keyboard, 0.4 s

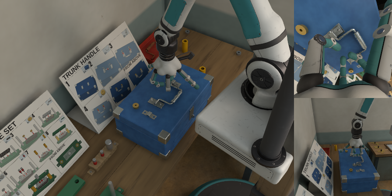R 29 1024 968, 1 100 0, -58 0 -81, 27, tips 0 -22 132, 113 -37 129, 13 18 132, -12 18 132, -111 -37 130. Base. Camera 1213, -4 75 66, 100 5 0

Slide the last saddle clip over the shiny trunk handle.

> a45 s73 x1
